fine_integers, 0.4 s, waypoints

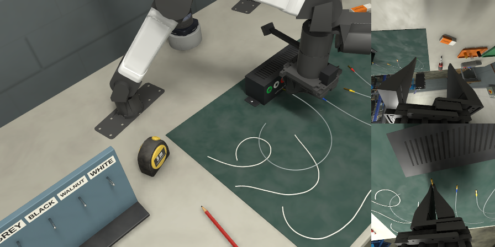R 388 -94 48, -7 4 -100, 20 98 3, 3. L 322 297 111, 54 -2 -84, 34 92 20, 75. Camera 672 -683 641, -51 47 -72, 77 62 -15
38850,-9428,4836,-3004,-30550,-587,279,32158,29721,11125,5270,25208,1254,7500

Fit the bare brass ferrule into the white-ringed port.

38541,-9387,4569,-3022,-30502,-540,0,32160,29724,11127,5268,25208,1255,7500
